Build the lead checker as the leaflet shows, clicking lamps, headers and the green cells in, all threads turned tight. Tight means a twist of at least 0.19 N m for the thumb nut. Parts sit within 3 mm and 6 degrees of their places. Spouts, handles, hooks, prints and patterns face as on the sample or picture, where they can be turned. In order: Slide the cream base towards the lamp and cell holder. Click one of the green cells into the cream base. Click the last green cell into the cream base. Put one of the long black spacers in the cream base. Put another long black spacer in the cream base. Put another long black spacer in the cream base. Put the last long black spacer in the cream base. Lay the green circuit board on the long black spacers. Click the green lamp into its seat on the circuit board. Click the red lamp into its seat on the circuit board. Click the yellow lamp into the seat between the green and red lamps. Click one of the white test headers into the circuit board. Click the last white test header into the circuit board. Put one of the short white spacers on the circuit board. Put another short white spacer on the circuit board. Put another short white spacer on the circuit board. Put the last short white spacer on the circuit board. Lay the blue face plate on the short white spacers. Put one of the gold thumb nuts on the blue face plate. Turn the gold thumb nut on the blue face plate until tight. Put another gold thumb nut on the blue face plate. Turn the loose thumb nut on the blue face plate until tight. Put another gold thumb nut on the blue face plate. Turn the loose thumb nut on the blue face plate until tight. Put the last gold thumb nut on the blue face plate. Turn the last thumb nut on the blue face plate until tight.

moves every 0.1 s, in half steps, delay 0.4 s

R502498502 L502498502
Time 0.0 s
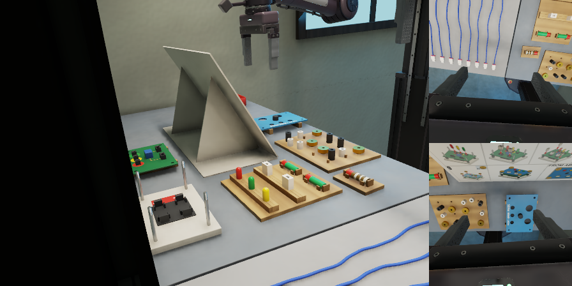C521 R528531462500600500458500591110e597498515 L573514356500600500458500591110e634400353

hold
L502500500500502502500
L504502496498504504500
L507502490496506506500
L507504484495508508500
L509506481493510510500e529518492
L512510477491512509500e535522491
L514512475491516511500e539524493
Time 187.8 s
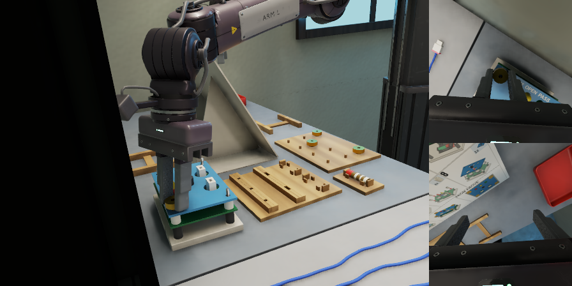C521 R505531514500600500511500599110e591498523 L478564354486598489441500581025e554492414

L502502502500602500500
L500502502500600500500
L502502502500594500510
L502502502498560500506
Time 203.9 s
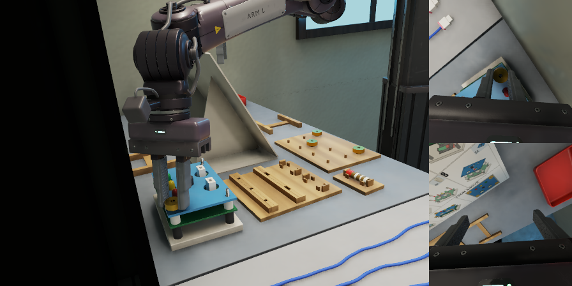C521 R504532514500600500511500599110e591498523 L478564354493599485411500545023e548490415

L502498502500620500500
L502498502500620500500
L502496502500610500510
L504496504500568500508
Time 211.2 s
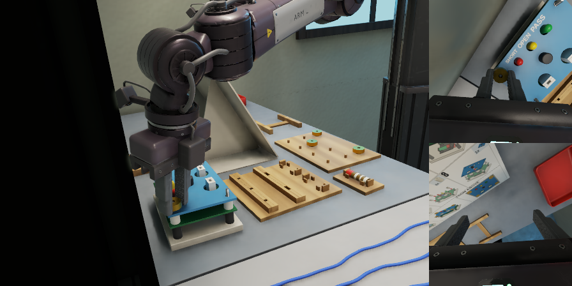C521 R504531514500600500511500599110e591498523 L478565354487598512567500574023e555491404

L500498502500406500500
L502498502500386500500
L502498502500384500500e499504538
L502498502498384500500
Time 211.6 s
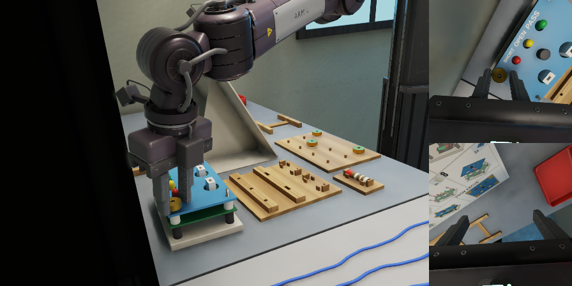C521 R505531514500600500511500599110e591498523 L479564354487599511565500576031e555491403

L502496502498384500500
L502498500498382500500
L502498500500382500500
L504498500500384500500
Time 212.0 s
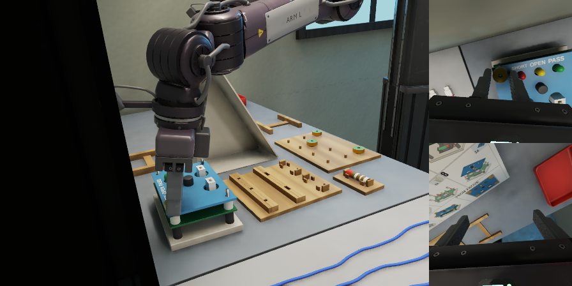C521 R505531514500600500511500599110e591498523 L478564354483599498485499599031e557493411

L504496500500392500469
L504496502498434500500
L504496502498478498500
hold
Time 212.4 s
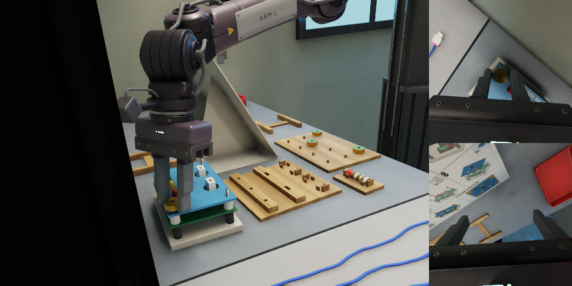C521 R504531514500600500511500599110e591498523 L478565354491599485413500550031e551491415

L504496500500500500500
hold
L504496502500508500500
L504496500500550500500
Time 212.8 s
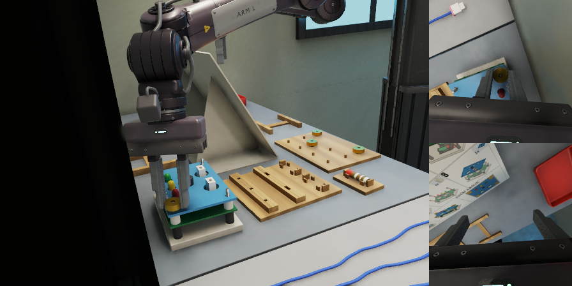C521 R504532514500600500511500599110e591498523 L478565354499598482401501511024e543486414

L502496500502594500500
L502496500500614500500
L502496500500620500500
L502496502500620500500
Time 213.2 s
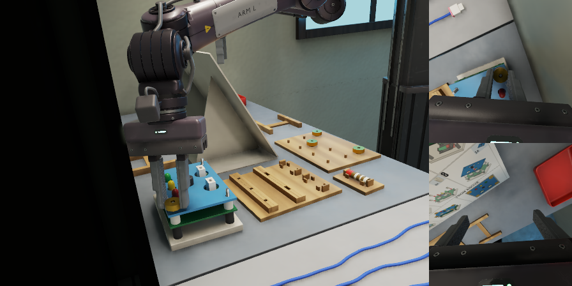C521 R504532514500600500511500599110e591498523 L478565354497598483402501518023e543487414

L502496502500620500500
L502496502500620500500
L502496502500620500500
L502496502500620500500
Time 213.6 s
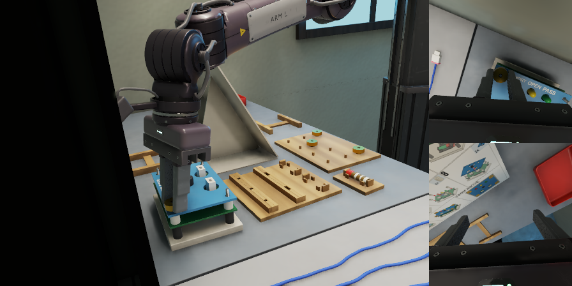C521 R505531514500600500511500599110e591498523 L478565354485599491448500586023e554492414

L504496502500612500510
L504496504500570500508
L504496504
hold
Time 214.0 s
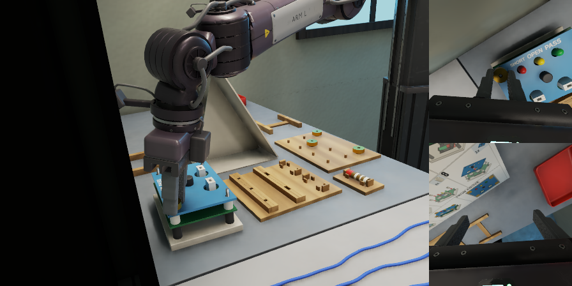C521 R504531514500600500511500599110e591498523 L478565354484598506535500594023e556493408

L504496502498492500500
L502498500498452500500
L502498500500406500500e507512541
L502498504500386500500
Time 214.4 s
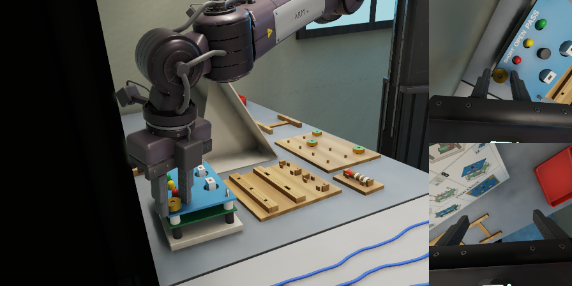C521 R504531514500600500511500599110e591498523 L478564354488598512570500571033e554490402

L502498504498384500500
L502498502498384500500
L502498500500384500500
L502498500500382500500
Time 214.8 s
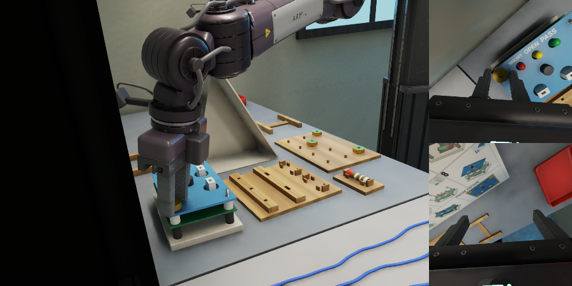C521 R505531514500600500511500599110e591498523 L479564354484599505529500596031e556492407

L502498502498382500500
L502498502498384500500e440470504
L504496500500392500469
L504496502500434500500
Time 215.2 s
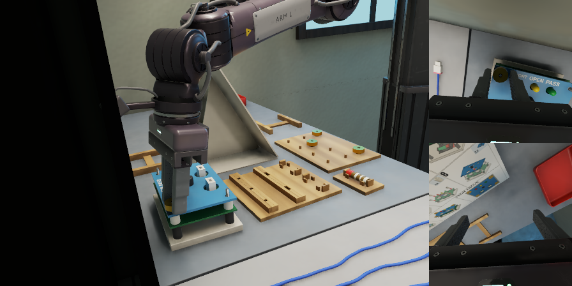C521 R505531514500600500511500599110e591498523 L478564354486599491444500583031e555493413

L504496502498478500500
hold
L504496502500500500500
hold
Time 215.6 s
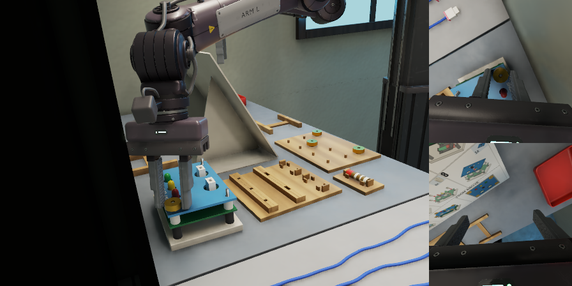C521 R504532514500600500511500599110e591498523 L478564354497598483401500515031e544487415

hold
hold
L504496500500550500500
L502496500500600500500
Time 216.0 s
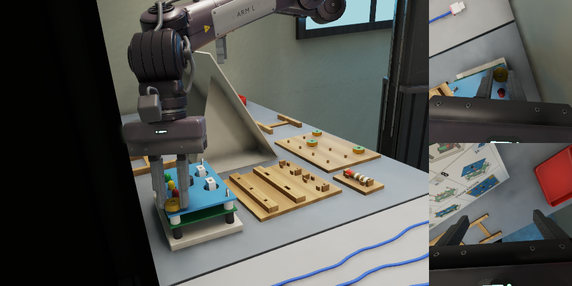C521 R504531514500600500511500599110e591498523 L478565354498598482401500511023e543486415

L502496500500618500500
L502496500500618500500
L502496500500618498500
L502496500500620498500
L502496502500620500500
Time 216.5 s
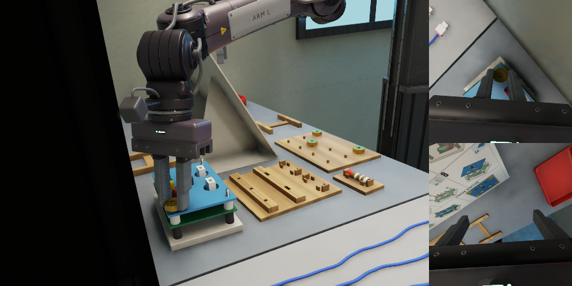C521 R505531514500600500511500599110e591498523 L478565354490598485417500555023e549490415

L502496502498620500500
L502496502498618500500
L502496504500610500510
L504496504500568500508
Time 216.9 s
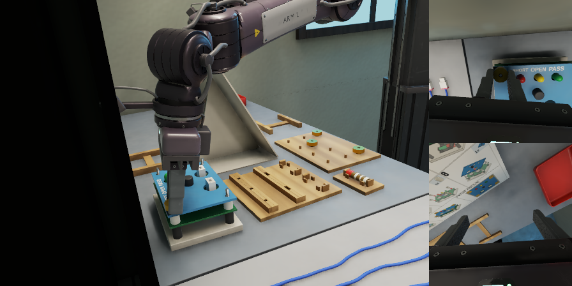C521 R505531514500600500511500599110e591498523 L479565354483599499491500600023e556493412

L504496504500524500500
hold
L504496500498490500500
L502498500498448500500
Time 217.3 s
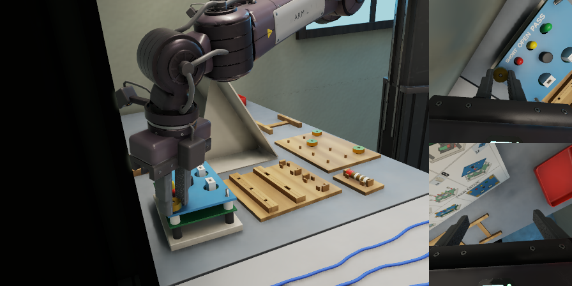C521 R504531513500600500511500599110e591498523 L478565354487598512567500574023e555491403

L502498500500406500500
L502498502500386502500
L502498502498382500500e501506538
L502498502498382500500
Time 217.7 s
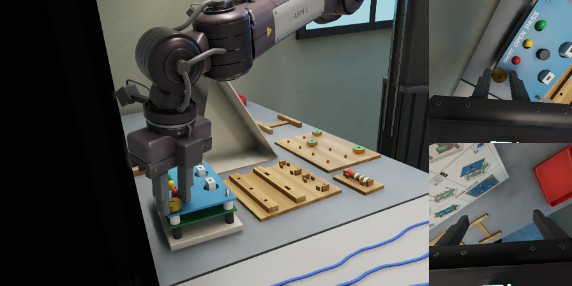C521 R504532514500600500511500599110e591498523 L478564354487599511565500576031e554491403

L500496502498384500500
L502498502500384500500
L502498500500384500500
L504498500500384500500
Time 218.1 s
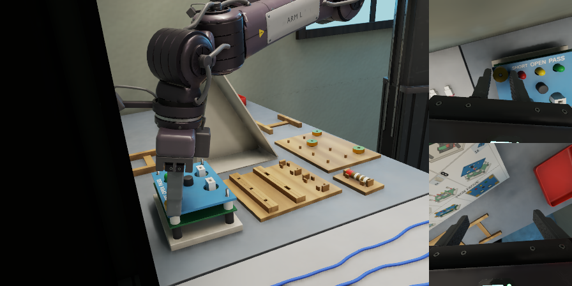C521 R505531514500600500511500599110e591498523 L479564354483599497485500599031e557493411

L504496500498390500469
L504496502498432498500
L504496502500478500500
hold
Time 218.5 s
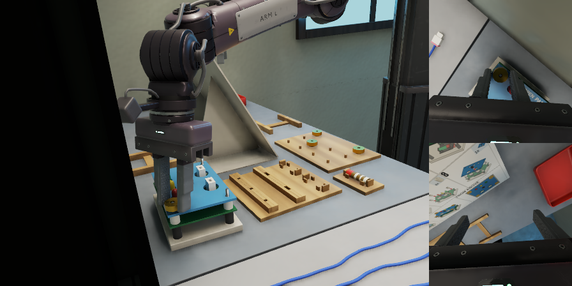C521 R504531514500600500511500599110e591498523 L478565354491599485413500550031e551491414

L504498502500510500500
L504498500500550498500
L504498502500594500500
L504498502500614500500
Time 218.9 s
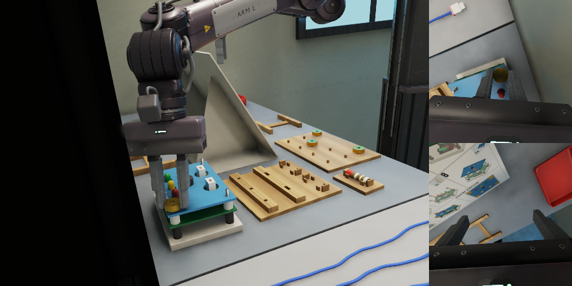C521 R504532514500600500511500599110e591498523 L478564354498598483401500510024e543487414

L504498502500620498500
L504498502500620498500
L504498502500620498500
L504498502498620498500
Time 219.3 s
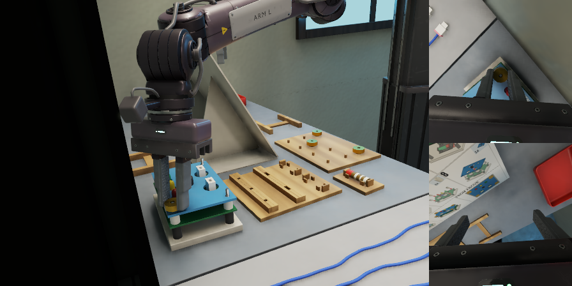C521 R504531514500600500511500599110e591498523 L478564354490598486416500555023e549490415

L504498502498618500500
L504498502500618500500
L504498502500612500510
L504498504498570500508
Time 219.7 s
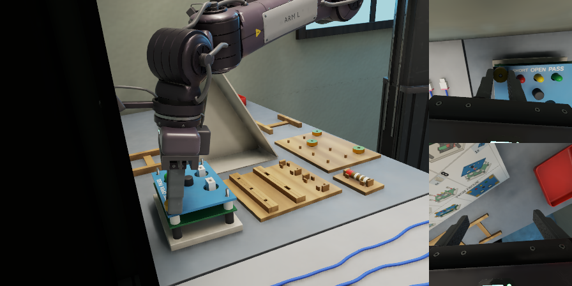C521 R505531514500600500511500599110e591498523 L478564354483598499491500600023e557493412

L504498504498526500500
hold
L504496502500494500500
L502496500500450500500
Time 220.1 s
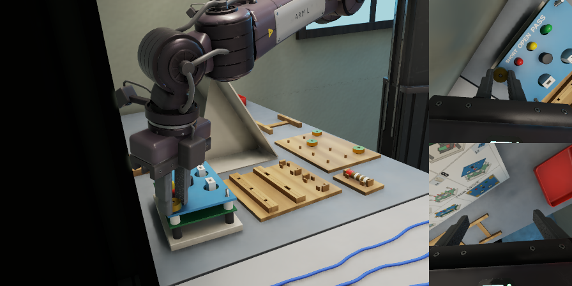C521 R504531514500600500511500599110e591498523 L478564354487598512566500575023e555491403

L502498500500406500500
L502498504500388500500e507512545
L502496504498384500500
L502496502498382500500
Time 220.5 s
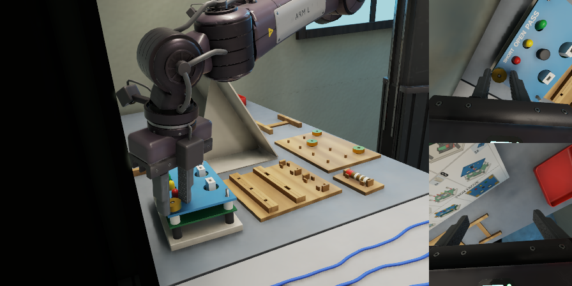C521 R504531514500600500511500599110e591498523 L479564354487599511565500576031e555491402

L502498500500382500500
L500498500500384500500
L502498502498384500500e453478507
L502498500498384500500
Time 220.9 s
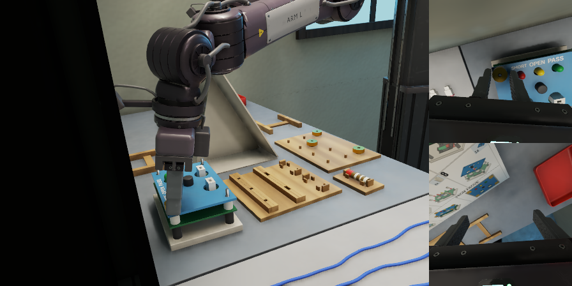C521 R505531514500600500511500599110e591498523 L479564354483599497485500599031e557493411

L504498502500392500469
L504496502500432500500
hold
L504498502500498498500
